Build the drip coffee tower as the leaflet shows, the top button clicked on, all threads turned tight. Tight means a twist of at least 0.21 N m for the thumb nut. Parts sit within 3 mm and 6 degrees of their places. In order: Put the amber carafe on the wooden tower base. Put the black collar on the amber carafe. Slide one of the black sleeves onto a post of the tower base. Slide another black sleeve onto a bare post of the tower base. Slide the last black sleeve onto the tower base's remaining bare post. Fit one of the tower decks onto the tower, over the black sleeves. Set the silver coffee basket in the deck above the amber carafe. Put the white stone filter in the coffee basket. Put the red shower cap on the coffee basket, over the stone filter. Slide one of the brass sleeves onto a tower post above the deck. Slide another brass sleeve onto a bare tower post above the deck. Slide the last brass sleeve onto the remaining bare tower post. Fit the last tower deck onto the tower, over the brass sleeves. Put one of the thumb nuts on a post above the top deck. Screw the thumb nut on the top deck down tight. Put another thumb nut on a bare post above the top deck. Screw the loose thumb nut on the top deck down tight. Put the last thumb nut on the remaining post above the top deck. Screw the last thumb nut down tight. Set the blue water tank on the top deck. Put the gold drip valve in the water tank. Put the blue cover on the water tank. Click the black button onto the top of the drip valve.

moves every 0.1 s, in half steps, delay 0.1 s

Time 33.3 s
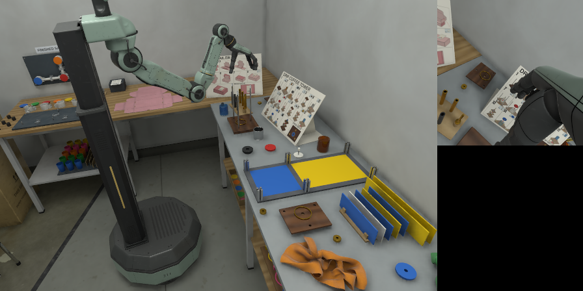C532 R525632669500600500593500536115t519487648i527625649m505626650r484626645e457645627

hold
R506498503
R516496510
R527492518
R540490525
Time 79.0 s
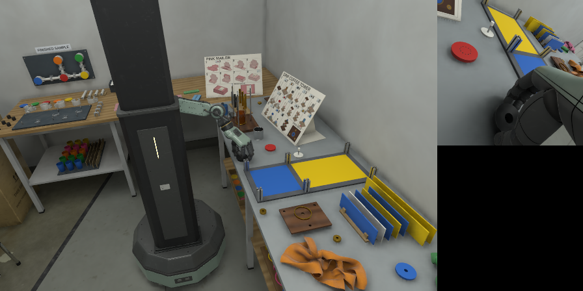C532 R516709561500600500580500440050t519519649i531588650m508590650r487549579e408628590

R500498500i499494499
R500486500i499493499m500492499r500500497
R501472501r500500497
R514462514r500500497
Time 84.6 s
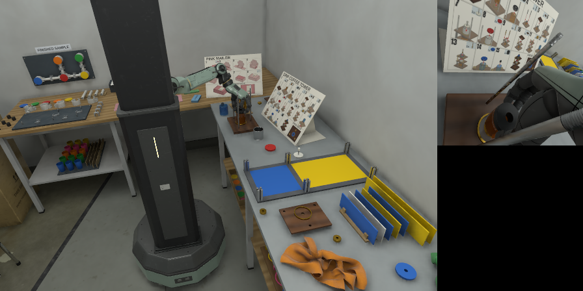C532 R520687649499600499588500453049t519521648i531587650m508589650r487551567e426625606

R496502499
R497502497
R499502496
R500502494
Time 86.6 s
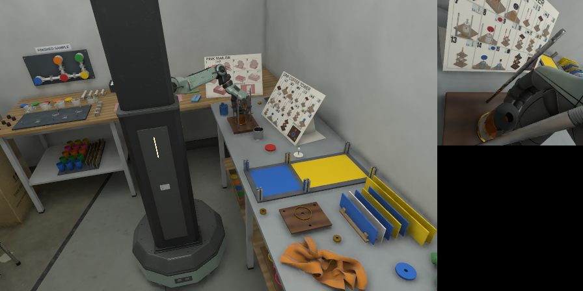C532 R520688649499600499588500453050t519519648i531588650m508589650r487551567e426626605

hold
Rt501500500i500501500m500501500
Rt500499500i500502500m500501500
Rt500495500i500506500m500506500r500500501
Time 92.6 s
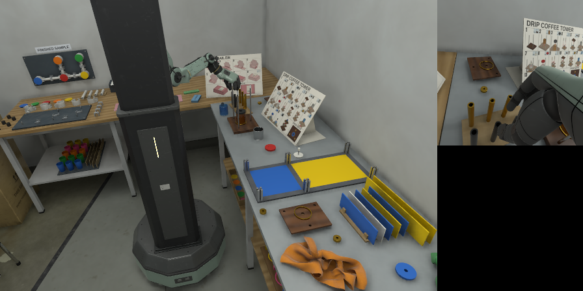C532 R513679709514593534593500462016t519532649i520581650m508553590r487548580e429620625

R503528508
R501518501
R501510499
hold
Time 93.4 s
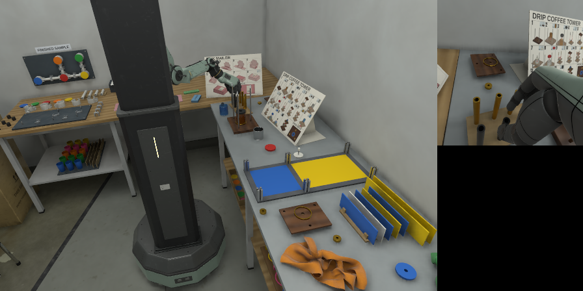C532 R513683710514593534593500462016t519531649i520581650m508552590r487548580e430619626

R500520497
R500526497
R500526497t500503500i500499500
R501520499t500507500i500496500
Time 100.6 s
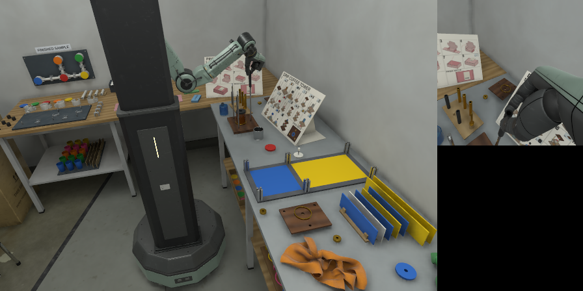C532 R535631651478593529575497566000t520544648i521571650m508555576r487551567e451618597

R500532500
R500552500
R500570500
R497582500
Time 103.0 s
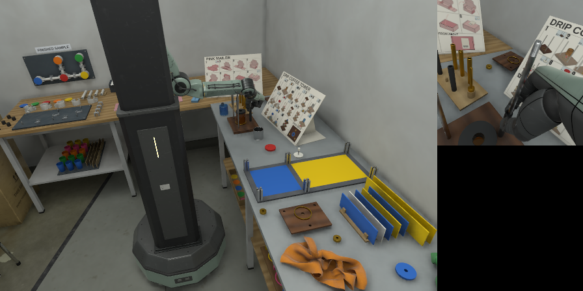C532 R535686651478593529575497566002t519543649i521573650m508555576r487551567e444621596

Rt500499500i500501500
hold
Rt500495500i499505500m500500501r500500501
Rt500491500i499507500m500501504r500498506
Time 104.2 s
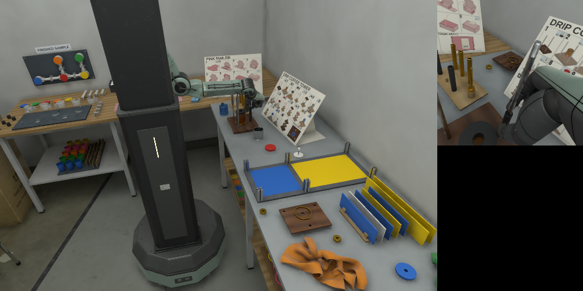C532 R535686651478593530575497566014t519533649i521580650m508552589r487548579e444621596

R506460492m500500501
R507446490
R506432492
R503416494
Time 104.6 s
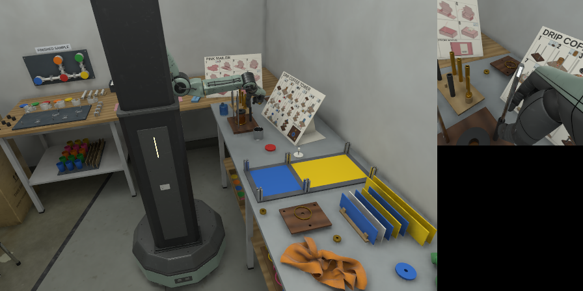C532 R536674649478593530576497565014t519533649i521580650m508552589r487548579e444621596

R501406499
R500402500
R497408503t500498500i499501500
R497420506
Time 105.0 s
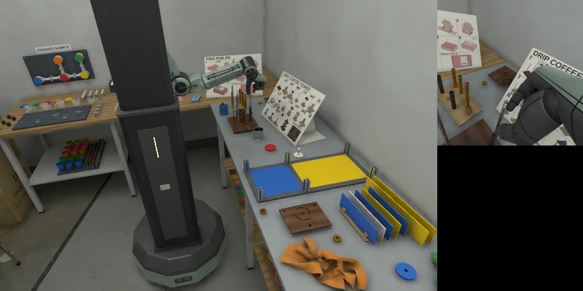C532 R536653648479593529576497565015t519533649i520580650m508552589r487548579e446621596

R494438520501506501500
R486458542500514503500
R475482565499520501500
R469502582500526500500
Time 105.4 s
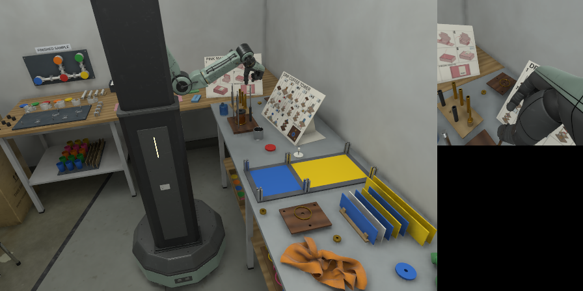C532 R534644657481593531582498558017t519531649i520581650m508552589r487548579e444621599

R463520591501530501500
R463528593501530501500
R465534592500530500500
R465536589500530500500
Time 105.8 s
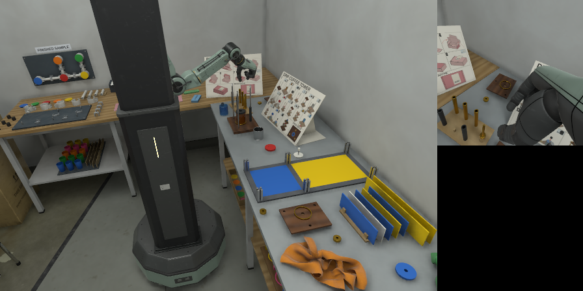C532 R526649677487593535593499538017t519531649i520581650m508552589r487548579e434624604

R465540589500530500500
R465542589500528500500
R466546588501528501500
R468548586501528501500
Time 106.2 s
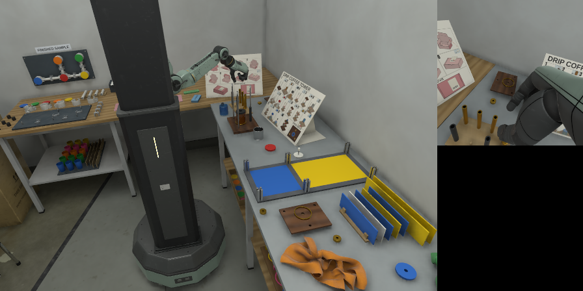C532 R519659697494593537599499517017t519531649i520581650m508552589r487548579e430624610

R469552585500528500500
R469556582500528500500
R470558575501526501500
R473562564501522501500
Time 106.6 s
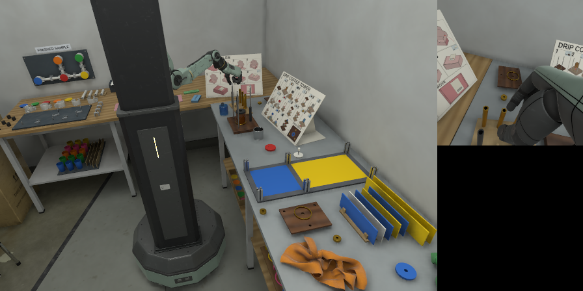C532 R513671715501593537600500496017t519531649i520581650m508552589r487548579e430621621

R482556547501516499500
R490546527501508499500
R494532511501504501500
R497522503
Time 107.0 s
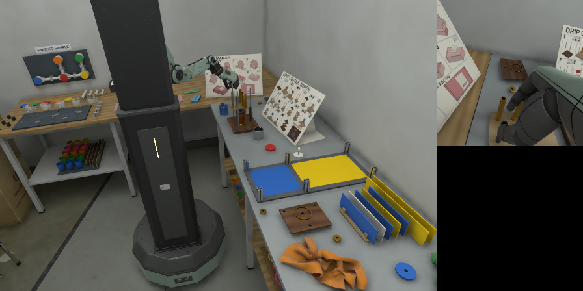C532 R510681722504593537599500488017t519531649i520581650m508552589r487548579e431618628

R500512500
hold
hold
hold
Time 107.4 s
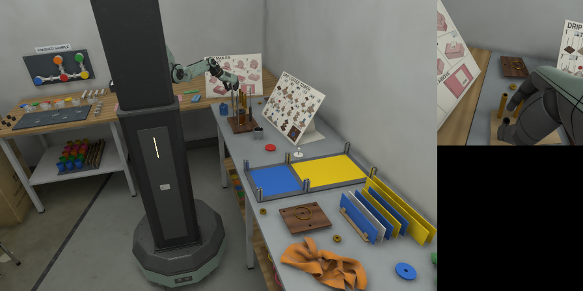C532 R510683722504593537599500488017t519531649i520581650m508552589r487548579e431618629

R501512499
R501522499
R500526500
R500524500t500502500i500496500
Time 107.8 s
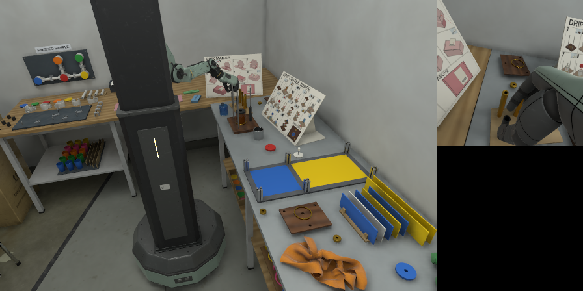C532 R510687722504593537599500488017t519531649i520581650m508552589r487548579e432617629

R499520499t501506500i501493500
R500514497i501493500
Rt500505500i501493500
Rt500504500i501493500
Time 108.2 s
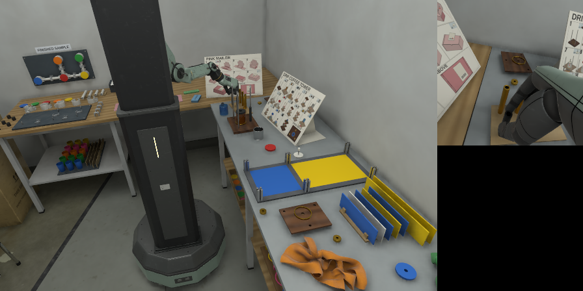C532 R510690722504593537599500488007t520537649i521573651m508552589r487548579e432617630

Rt500504500i501493500
Rt500504500i501493500
Rt500502499i501496498
Rt500508497i501491496m500500498r500500498
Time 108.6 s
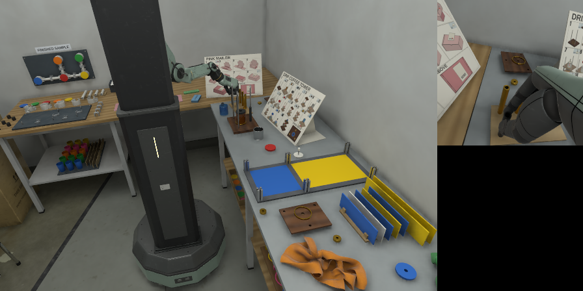C532 R510690722504593537599500488003t520538649i522568651m508552589r487548579e432617630

Rt501514495i502486494m500499496r500500496
Rt501516495i502485495
Rt502515496m500500496r500500496
Rm500500496r500500497
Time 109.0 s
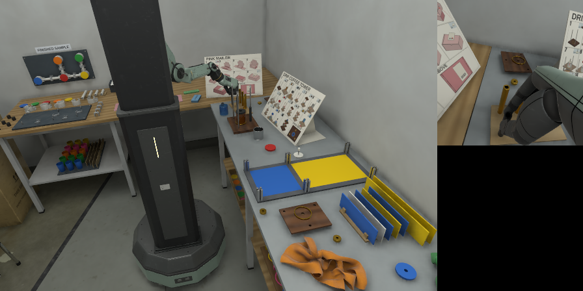C532 R510690722504593537599500488000t519540648i522567650m508552585r487549575e432617630

R499498501m500500496r500500497
R499484501m500500496r500501497
R500466500499500499500
R499450490499502496500m500500496r500501497
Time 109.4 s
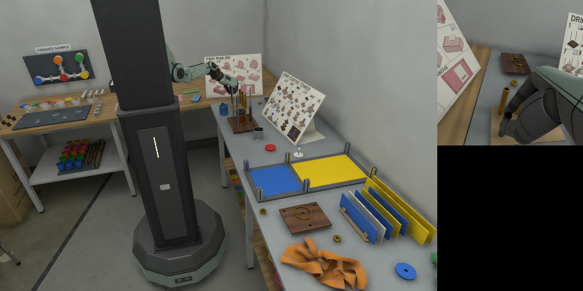C532 R510686722505593537599500488001t519540648i522567650m508552580r487549571e432617629

R493440479500504494500
R487432459499508490500m500501497r500501497
R483428443497512486500
R480424435497514483500
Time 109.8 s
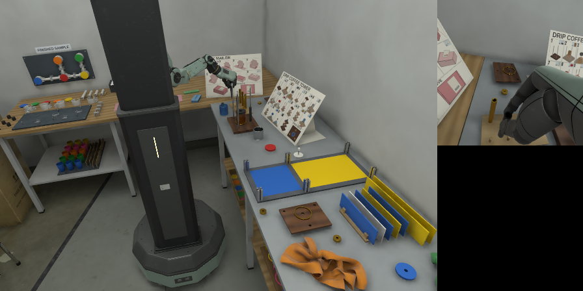C532 R508672714514592536598492482001t519540648i522567650m508553577r487550568e426622621

R479422431497514483500t503515496m500501499r500501499
R480422429496514482500
R482424431496516482500
R482424431494516483500
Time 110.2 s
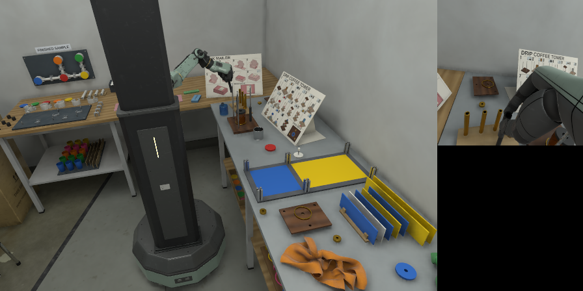C532 R504655698530590532594479472001t519540648i522567650m508554576r487551567e418626610

R480424432493516482500
R480422432491516483500
R482424434491514483500
R482424434491514483500
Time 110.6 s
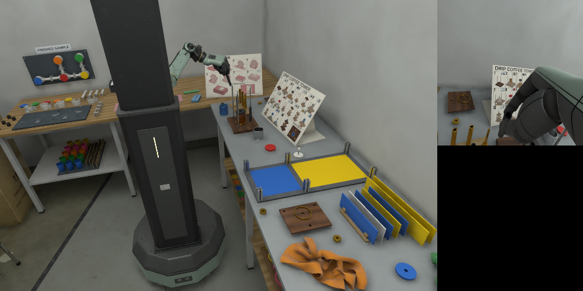C532 R501637683544587523586466463001t519540648i522567650m508554576r487551567e413627603

R483428435490516484500
R486440446491514486500
R490454459493510490500
R494478475494506494500
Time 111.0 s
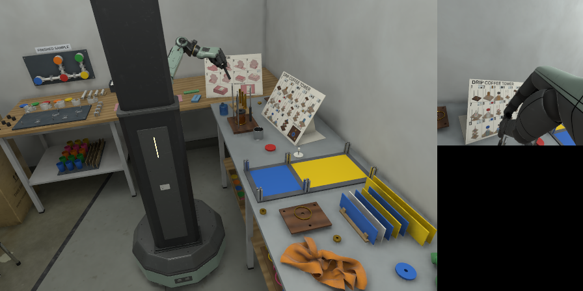C532 R498624670554583514579455458001t519540648i522567650m508554576r487551567e411628599

R496498487496504496500
R499510496
R499516499
hold
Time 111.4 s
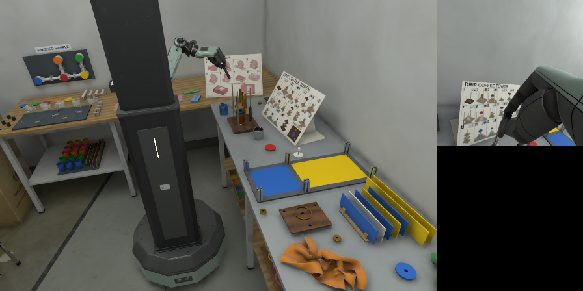C532 R497625668556582512577453457001t519540648i522567650m508554576r487551567e410628598

R500502500
hold
hold
R504510499
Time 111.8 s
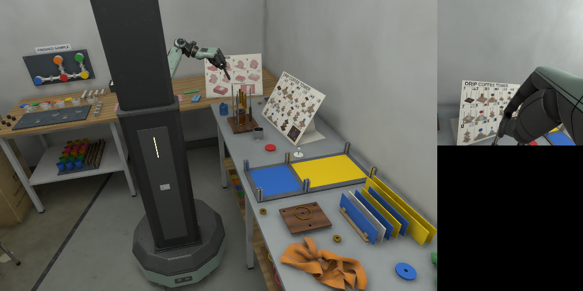C532 R497625668556582512577453457001t519540648i522567650m508554576r487551567e410628598

R508520497503500500500
R507520496
R507516496
R507512496
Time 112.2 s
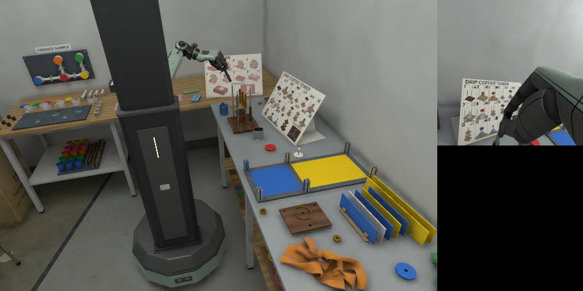C532 R499629668556582513577454457001t519540648i522567650m508554576r487551567e410628596

R507508496
R507504496501500504500
R508502494504500507500
R511498494506500511500
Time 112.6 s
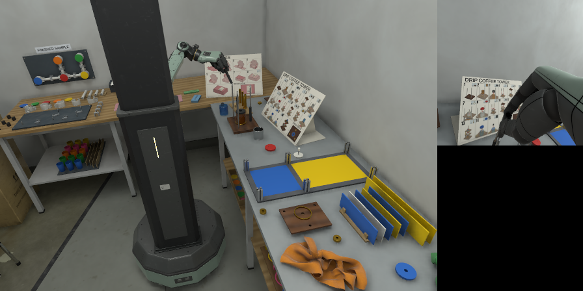C532 R501631667554583514579457456001t519540648i522567650m508554576r487551567e410628596

R514496491509500517500
R518496490513500521500
R523496489513500524500
R521496487513500524500
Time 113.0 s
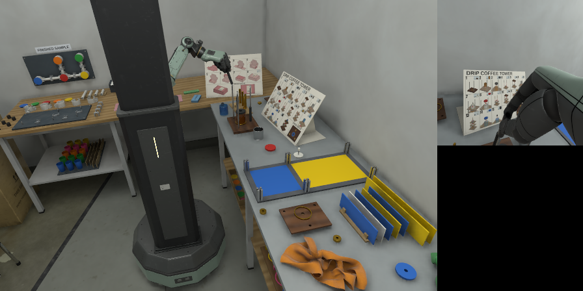C532 R504630665540589521584473453001t519540648i522567650m508554576r487551567e413628599

R521500487513500524500
R521502487513500524500
R521502487514500523500
R518502490511500520500
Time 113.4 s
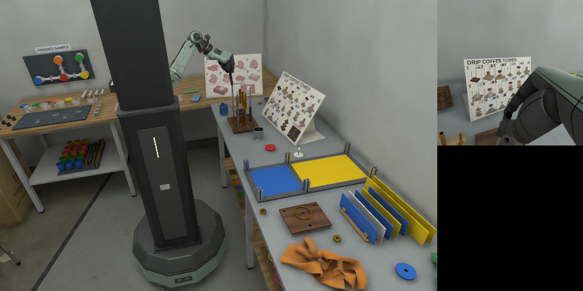C532 R508631663524592531587494452001t519540648i522567650m508554576r487551567e417627602

R513502493507500513500t504515495
R506500497503500506500
hold
hold
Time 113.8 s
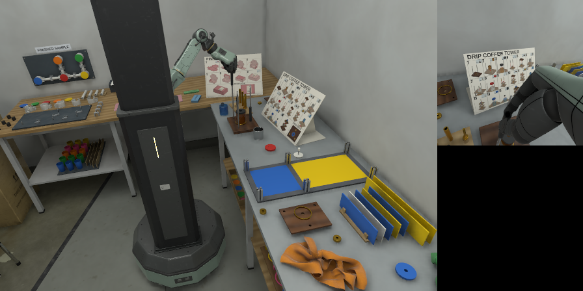C532 R510631662518592534587501452001t521540648i522567651m508554576r487551567e420627603

hold
R500516500
R500534500
R499554499
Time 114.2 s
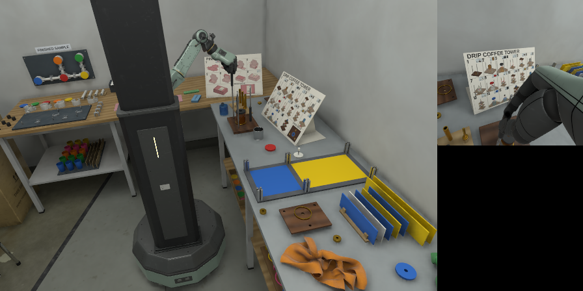C532 R510634662518592534587501451001t521540648i522568651m508554576r487551567e419627602

R499572499t501514495
R500582500
R500588500
R500588500
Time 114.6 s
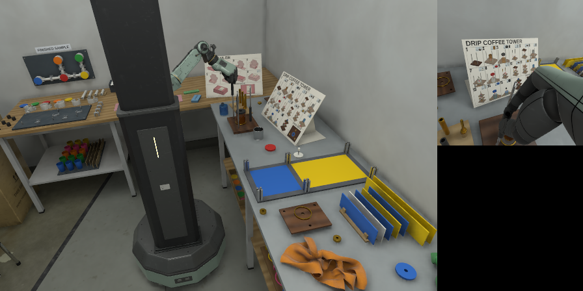C532 R510652662518592534587501451001t520540648i522567650m508554576r487551567e413628596

R500590500
R500590500
R499588501
R499580501
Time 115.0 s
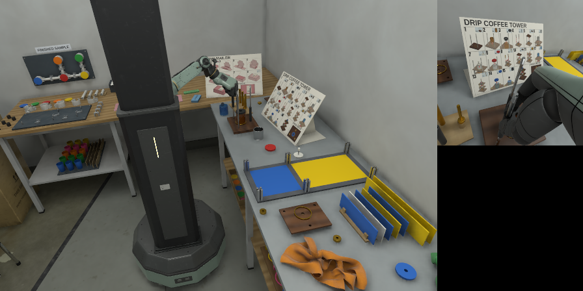C532 R510672662518592534587501451002t520540648i522567650m508554576r487551567e410628593

R499572499
R500554500
R500538500
R500524500
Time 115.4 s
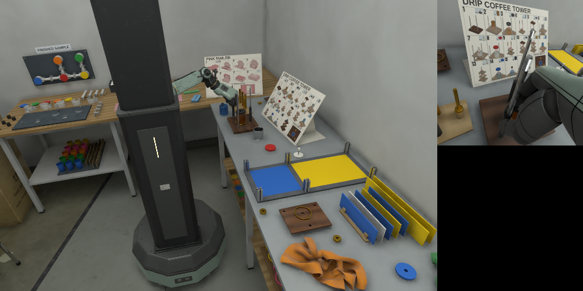C532 R510684662518592534587500452002t520540648i522567650m508554576r487551567e410628593

R500516500
hold
R500502500
hold
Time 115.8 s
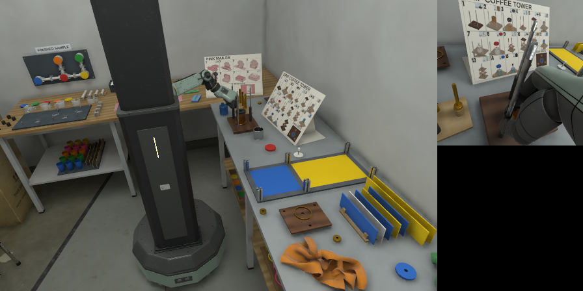C532 R510687662518592534587500452002t520540648i522567650m508554576r487551567e410628593

hold
Rt501511497i502489496
Rt500504499i500496499
Rt500499500i500501500
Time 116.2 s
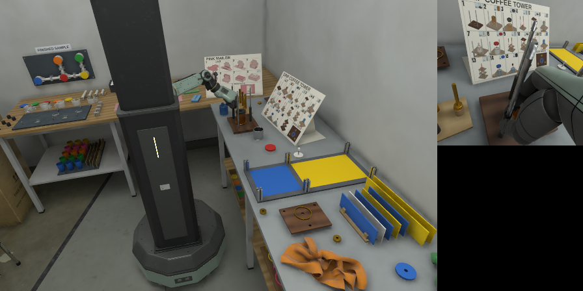C532 R510687662518592534587500451002t520540648i522568651m508554576r487551567e410628593

hold
Rt500499500i500501500
hold
Rt501497500i500503500
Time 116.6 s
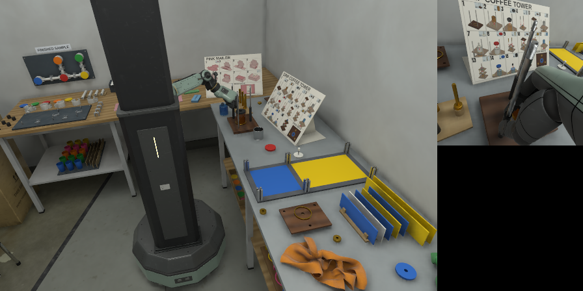C532 R510687662518592534587500451005t520538648i522569651m508554576r487551567e410628593

Rt500493500i499509499m500499503r500499504
Rt500491500i499511499m500497505r500499506
Rt499495500i499508499m500499509r500499507
Ri499503500m500501506r500499507
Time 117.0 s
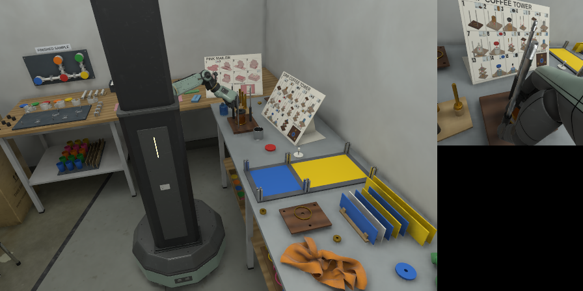C532 R510687662518592534587500451016t520530648i521579650m508552581r487550573e410628593

Rt500502500m500500504r500499506
Rm500500503r500499505
R500498500t500502500
R499496499m499500503r500499501
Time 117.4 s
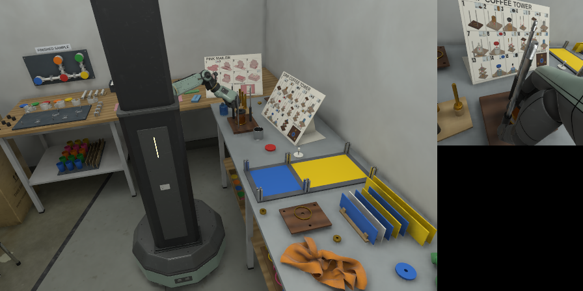C532 R510686662518592534587500451015t520532648i520580650m508552586r487549579e410628593

R496482496m499500503
R494466492
R494450489
R494436489m500501501
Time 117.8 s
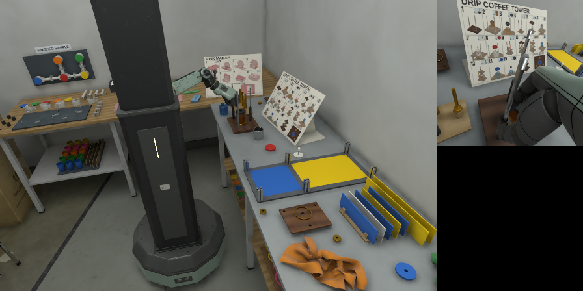C532 R509680660518592534587500451015t520532648i520580650m508552589r487548580e409628591

R497420494
R500406497
R501398501
R503398503t500499500i500501500
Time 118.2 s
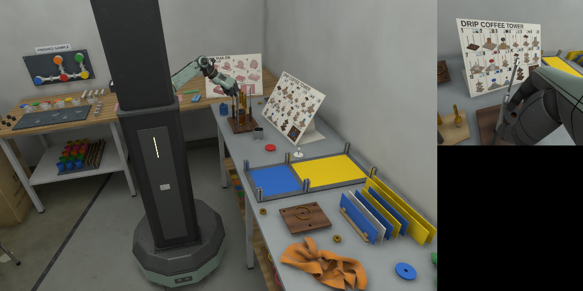C532 R508660659519592534587500451015t520532648i520580650m508552590r487548580e409628592

R506414508499502501500
R513434521499504501500
R526460545500508500500
R538486569500512500500
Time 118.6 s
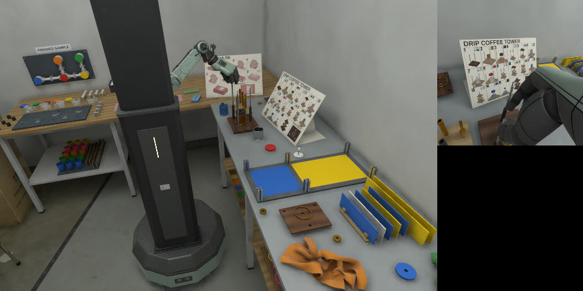C532 R511645664519592533586501448016t520531648i520581650m508553590r487548580e417627600

R543512585500518500500
R538532589500520500500
R527548586500520500500
R516556578500520500500
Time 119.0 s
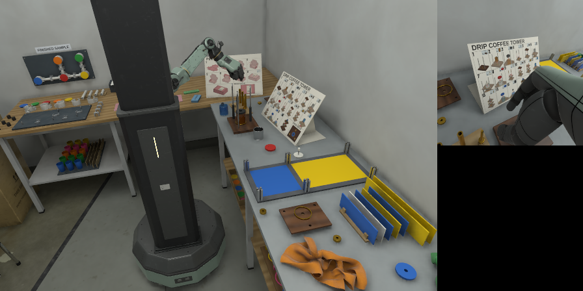C532 R519651683524593530577501437016t520531648i520581650m508553590r487548580e428623617

R504566566500520500500
R494574557500520500500
R489582545500520500500
R484586533500516500500
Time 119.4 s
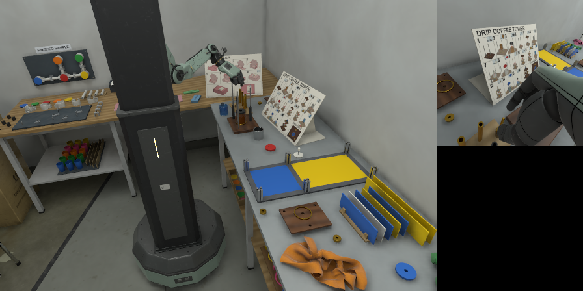C532 R519667696528593525566500425017t520531648i520581650m508553590r487548580e433617630

R484578518500512500500
R489560509
R493542504500502500500
R497526500
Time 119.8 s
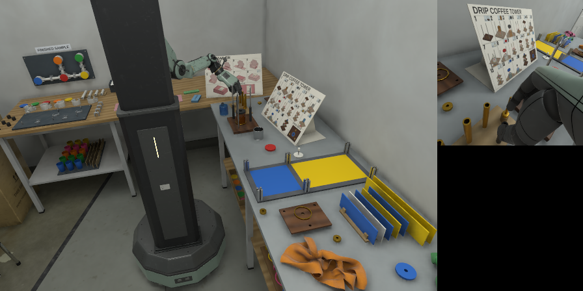C532 R517681699530593523562500421017t520531648i520581650m508553590r487548580e434614635

R499514499501500501500
hold
hold
R500500500
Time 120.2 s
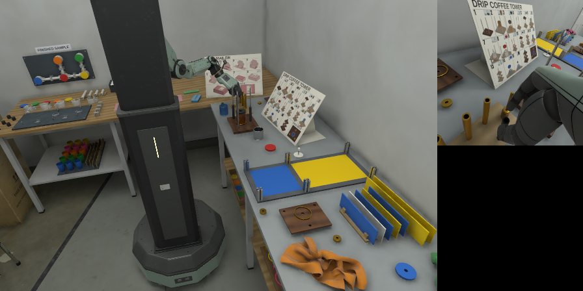C532 R517683698529593523562500421017t520531648i520581650m508553590r487548580e434614635

hold
hold
R500510500
R501520499
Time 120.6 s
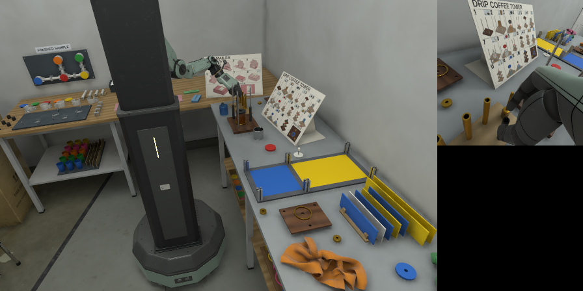C532 R517684699529593523562500421017t520531648i520581650m508553590r487548580e434614635

R501524499
R500524500t500501500i500498500
R499520501t500504500i500495500
R499512501
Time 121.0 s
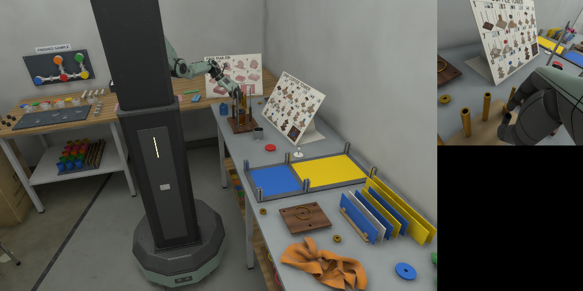C532 R517689698529593523562500421015t520532648i520579650m508553590r487548580e435613636

R500506500i501495500
Rt500503500i501495500
Ri501495500
Rt500503500i500495500
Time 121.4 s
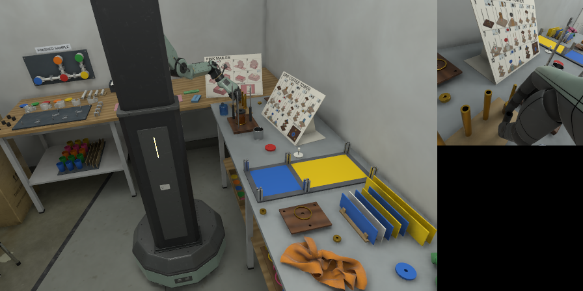C532 R517690699529593523562500421007t520536648i522573650m508553590r487548580e436613637

Rt499503500i500495500
Rt499503500i500495500
Rt500503500i501495500
Rt501502500i501497499
